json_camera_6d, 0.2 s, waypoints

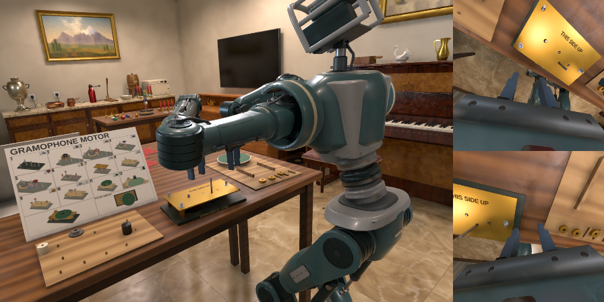R 29 52 1097, 7 96 28, 50 -28 82, 37. L -92 68 892, 7 96 28, 56 -27 78, 40. Base. Camera 1272, -6 -96 -28
{"right": {"position": [0.029, 0.052, 1.097], "rotation": [-0.863, -0.079, 0.499, 0.499, -0.277, 0.821], "gripper": 0.037}, "left": {"position": [-0.092, 0.068, 0.892], "rotation": [-0.827, -0.099, 0.554, 0.558, -0.273, 0.784], "gripper": 0.040}, "base": [0.000, 0.000, 0.000]}

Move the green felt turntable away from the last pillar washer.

{"right": {"position": [0.037, 0.043, 1.137], "rotation": [-0.751, -0.105, 0.652, 0.657, -0.221, 0.720], "gripper": 0.077}, "left": {"position": [-0.087, 0.063, 0.933], "rotation": [-0.878, -0.044, 0.477, 0.467, -0.297, 0.833], "gripper": 0.080}, "base": [0.000, 0.000, 0.000]}
